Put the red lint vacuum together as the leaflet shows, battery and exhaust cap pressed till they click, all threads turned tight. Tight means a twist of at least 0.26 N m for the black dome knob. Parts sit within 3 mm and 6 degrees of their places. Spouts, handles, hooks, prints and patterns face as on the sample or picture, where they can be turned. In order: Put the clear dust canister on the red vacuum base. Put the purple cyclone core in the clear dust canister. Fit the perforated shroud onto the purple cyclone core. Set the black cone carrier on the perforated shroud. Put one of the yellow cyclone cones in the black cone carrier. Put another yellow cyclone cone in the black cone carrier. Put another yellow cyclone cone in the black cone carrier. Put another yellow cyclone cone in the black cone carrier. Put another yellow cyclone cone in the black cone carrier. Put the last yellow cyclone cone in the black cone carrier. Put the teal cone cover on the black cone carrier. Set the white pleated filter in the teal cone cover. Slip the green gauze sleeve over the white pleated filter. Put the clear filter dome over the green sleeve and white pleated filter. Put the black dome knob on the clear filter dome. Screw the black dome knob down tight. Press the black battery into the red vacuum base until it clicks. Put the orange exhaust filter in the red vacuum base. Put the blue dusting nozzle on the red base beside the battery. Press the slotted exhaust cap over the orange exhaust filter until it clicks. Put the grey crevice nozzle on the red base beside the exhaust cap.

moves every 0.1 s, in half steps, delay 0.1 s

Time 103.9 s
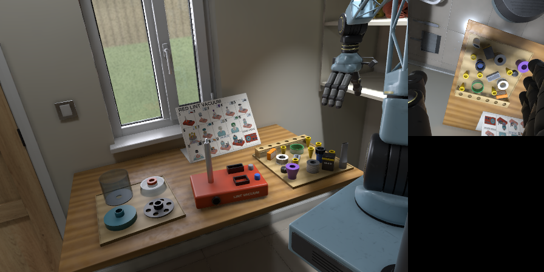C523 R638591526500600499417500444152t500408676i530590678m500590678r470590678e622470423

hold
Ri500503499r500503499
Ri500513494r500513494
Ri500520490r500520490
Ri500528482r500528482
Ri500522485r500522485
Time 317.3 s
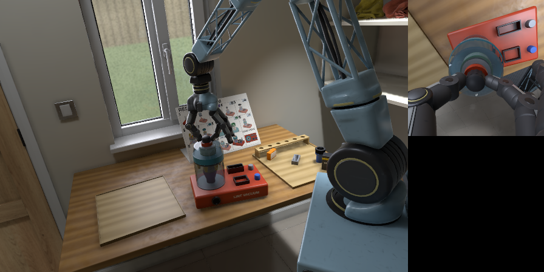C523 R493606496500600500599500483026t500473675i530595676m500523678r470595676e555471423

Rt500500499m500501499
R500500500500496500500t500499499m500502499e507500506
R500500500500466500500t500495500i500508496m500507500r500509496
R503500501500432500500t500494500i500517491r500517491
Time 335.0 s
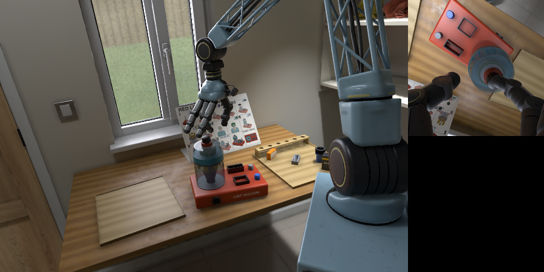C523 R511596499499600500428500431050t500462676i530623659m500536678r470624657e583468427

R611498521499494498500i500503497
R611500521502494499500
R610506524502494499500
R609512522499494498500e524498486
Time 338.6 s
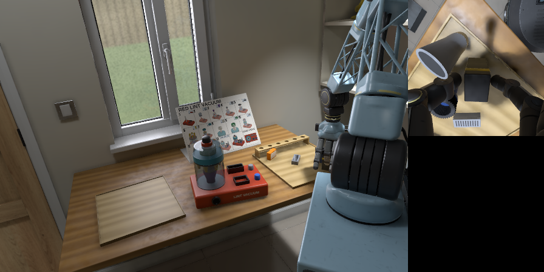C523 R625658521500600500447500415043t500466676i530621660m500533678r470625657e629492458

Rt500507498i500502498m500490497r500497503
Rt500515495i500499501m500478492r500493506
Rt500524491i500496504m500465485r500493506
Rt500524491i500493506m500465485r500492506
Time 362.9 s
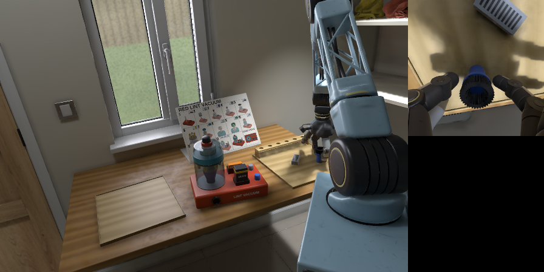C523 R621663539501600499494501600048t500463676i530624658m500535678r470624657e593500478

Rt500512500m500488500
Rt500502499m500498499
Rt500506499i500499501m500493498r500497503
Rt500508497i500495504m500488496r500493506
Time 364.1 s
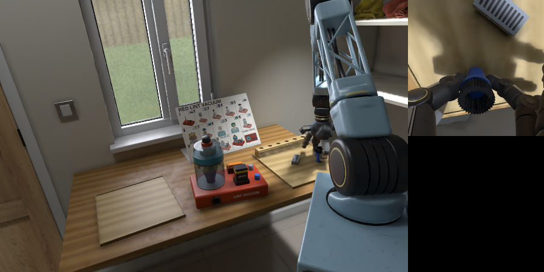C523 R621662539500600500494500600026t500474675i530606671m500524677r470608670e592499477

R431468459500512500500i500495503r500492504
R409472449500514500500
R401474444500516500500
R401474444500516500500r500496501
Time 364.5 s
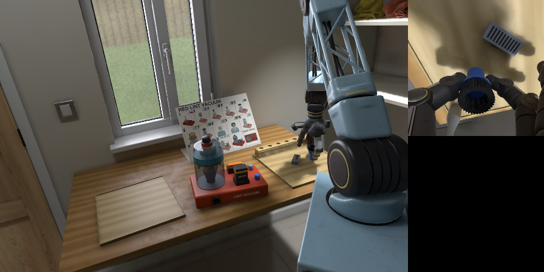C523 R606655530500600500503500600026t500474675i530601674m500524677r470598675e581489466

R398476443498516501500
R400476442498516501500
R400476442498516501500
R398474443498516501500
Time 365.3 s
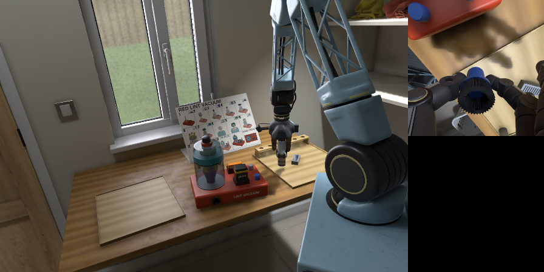C523 R564645507501600500527500596026t500474675i530601674m500524677r470594676e558478441

R416480450499512503500
R438490465499510503500
R464500480498506501500
R484504492
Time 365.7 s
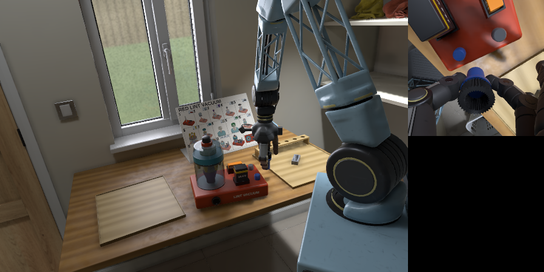C523 R549641498500600500534499594026t500474675i530601674m500524677r470594676e554475434

hold
hold
hold
R486500493
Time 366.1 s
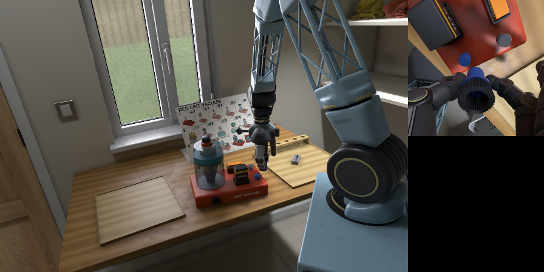C523 R547642497500600500535500594026t500474675i530601674m500524677r470594676e552476434

R472500486
R466502482
R472502484
R485504491
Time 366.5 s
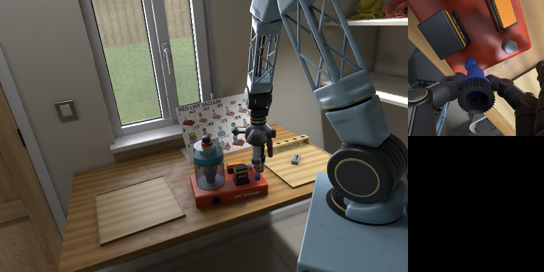C523 R542642495500600500535500594026t500474675i530601674m500524677r470594676e551476432

R494508496
R500510500
R500510500
R500512500
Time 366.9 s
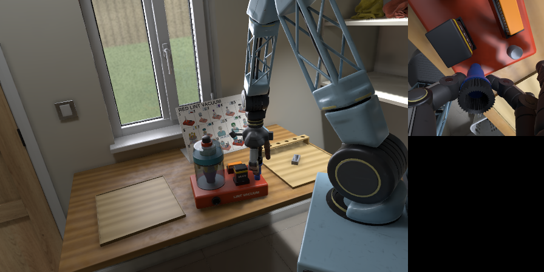C523 R540644494500600500535500594026t500474675i530601674m500524677r470594676e549476432

R499516498
hold
R500504500
hold
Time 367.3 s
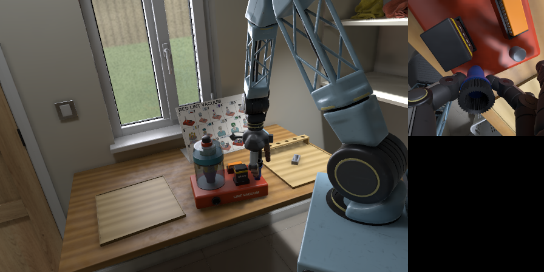C523 R540646494500600499535500594026t500474675i530601674m500524677r470594676e548477435

hold
R500506500
R502512499
R500516500
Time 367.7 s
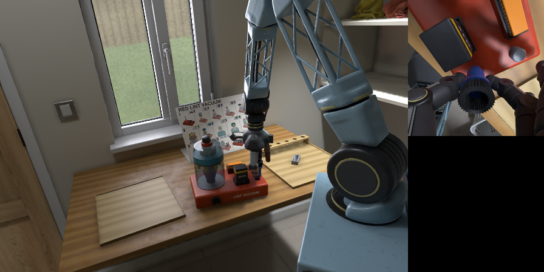C523 R540647494500600500535500594026t500474675i530601674m500524677r470594676e548478435

R500516500t500507498m500490497
R500512500t500502499m500497499
R500508500t500499500m500501500
hold
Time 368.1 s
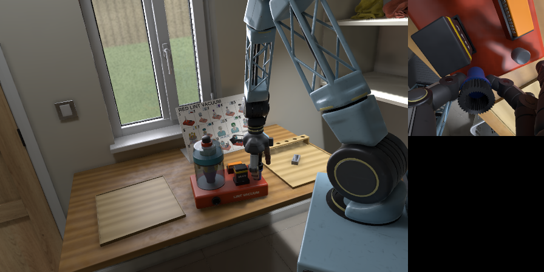C523 R540650494500600499535500594027t500473675i530601674m500524678r470594676e547479438

Rt500499500m500501500
Rt500499500m500501500
Rt500497500i500502499m500503500r500502499
Rt500492500i500509495m500507500r500511495
Rt500489500i500514491m500510500r500520489
Ri500516489m500510500
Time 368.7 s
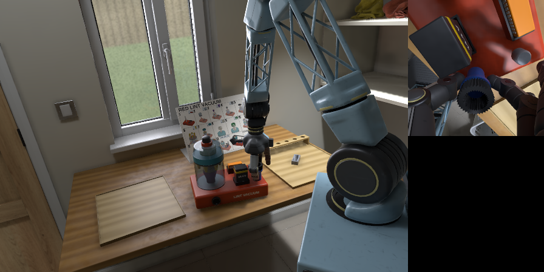C523 R540650494500600500535500594035t500469675i530603673m500528678r470597675e547480438

Ri500511492r500516489
Rr500512491
Ri500505496r500509493
R500496500i500505496r500507495
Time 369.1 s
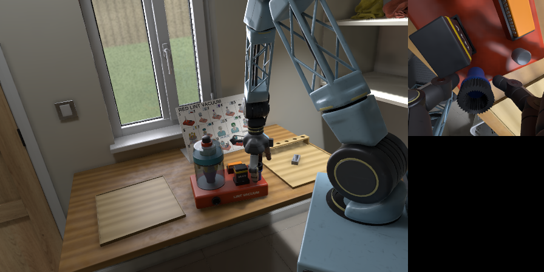C523 R540650494500600500535500594054t500461676i530617663m500538678r470620661e547480438

R500480500i500505496
R500458500i500505496
R500430500i500504496
R503412501500502500500t500501500m500499500
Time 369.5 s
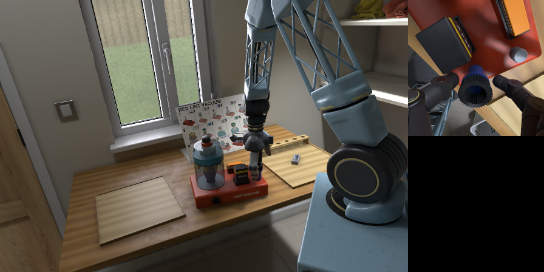C523 R540646494500600500535500594054t500460676i530622659m500538678r470625657e548477435

R507412506500506500500t500504500i500502498m500495500
R511428511501510502500t500502500i500502498m500496500r500499501
R519454520501518502500t500501500i500503497m500499500r500500499
R529478527501524502500t500502500m500499500
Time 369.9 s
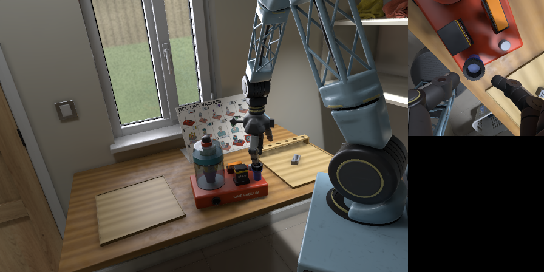C523 R542628495499600501540500592048t500462676i530621660m500534678r470625657e558470421

R537502532502532504500t500503500i500503497m500495499r500499500
R541518537502536504500t500501500i500504496m500499500r500503498
R545526540504538505500t500501500m500498500
R543528541504538505500i500503497m500501501
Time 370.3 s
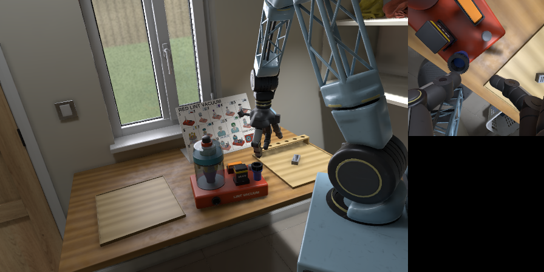C523 R550629502497600502560500580045t500464676i530620661m500532677r470621660e557472427

R544526538504538505500
R544526538503538503500i500503497
R544526538505538502500i500503497
R544526538505538502500i500503497
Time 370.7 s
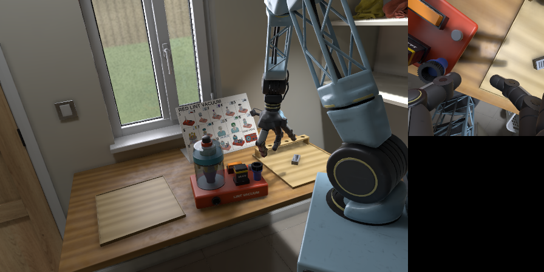C523 R559634510495600506580501560046t500464676i530618663m500533678r470624657e556475435

R544526538507538501500i500503497
R544526538507538501500
R544526538507538501500
R544526538505538502500
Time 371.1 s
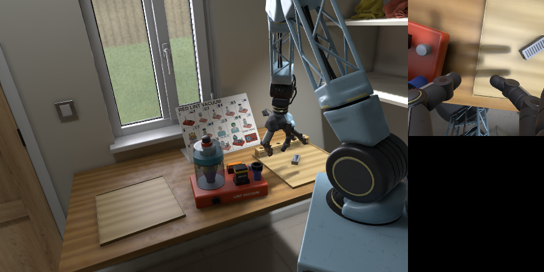C523 R567639517496599510592500539046t500464676i530616664m500533678r470625657e555478441

R541528537505538502500i500506495
R542526539507538501500
R544526538506536500500
R544526538506536500500i500505496
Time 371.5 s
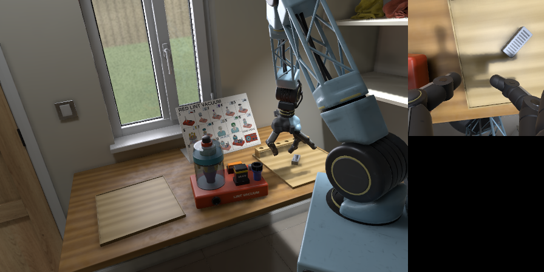C523 R576645526498599515599501512046t500464676i530617663m500533678r470625657e555483450

R542526539506538500500i500505496
R542526539508538499500i500505496
R541526537507538497500i500504496
R541526537506538498500
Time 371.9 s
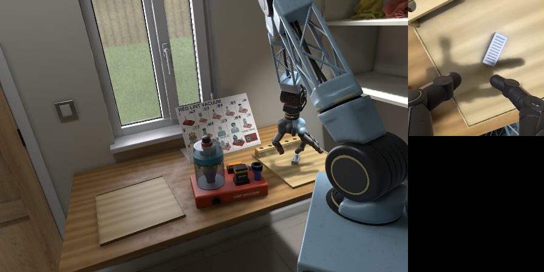C523 R585650534502598519599501485046t500464676i530622660m500533678r470625657e553489459

R539524536506536498500
R535524531506532498500
R525520524504522498500
R514518514504512498500
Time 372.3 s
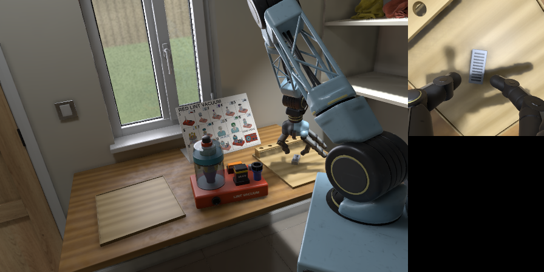C523 R594656541509597521592500460046t500464676i530624657m500533678r470625657e549497467

R507510506502506499500
hold
hold
R500500500
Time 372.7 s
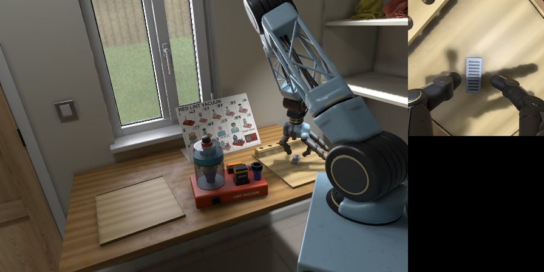C523 R596658543511597521589500454046t500464676i530624657m500533678r470625657e548500469

R500502500
R497516503
R493532505t500501500m500498500
R495538504t500505500m500494500
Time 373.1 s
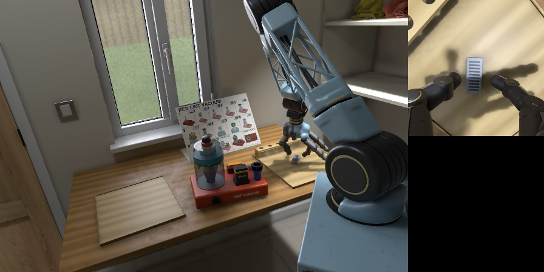C523 R595659543511597521589500455046t500464676i530624657m500533678r470625657e548500470

R498534501t500508500m500491500
R502518499t500511500m500489500
R499508498t500511501m500494500
Rt500504500m500494499
